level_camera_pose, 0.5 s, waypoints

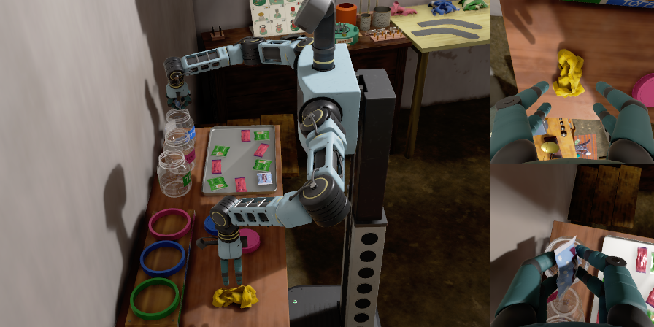R -328 1079 1924, -7 90 42, 99 -1 17, 4, tips 19 -9 130, 19 11 130, -19 10 130, -19 -9 130. L -102 1157 1079, 0 100 0, -4 0 100, 66, tips 19 41 131, 19 -41 131, -19 -41 131, -19 41 131. Base. Camera 1272, -3 59 81, 100 6 0
R418770731493590542599499517004t500500500i500500500m500500500r500500500 L474789520500600500496500600066t500500500i500500500m500500500r500500500 B500500500

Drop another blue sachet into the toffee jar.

R415776730491589545598499520000t500502499i500494498m500495498r500504499 L475789520500600500496500600067m500499500
